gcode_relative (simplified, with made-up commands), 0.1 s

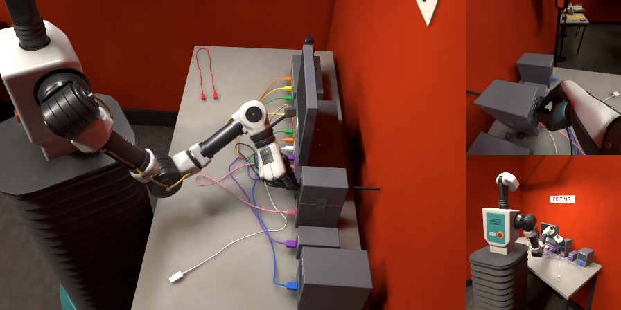R 495 -404 168, 52 -30 -80, -57 -82 -6, 0, tips 12 38 123, 16 61 126, 7 45 62, -10 43 56, -22 42 51. Base. Camera -5 -987 1089, 32 60 -73, 88 -47 0

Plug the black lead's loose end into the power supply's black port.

G91 G1 X0.0 Y0.0 Z0.0 A0.3 B0.1 C-0.1 S0.0
M100 (thumb) 1.2 2.2 -0.7
M100 (index) 1.2 -1.2 -0.8
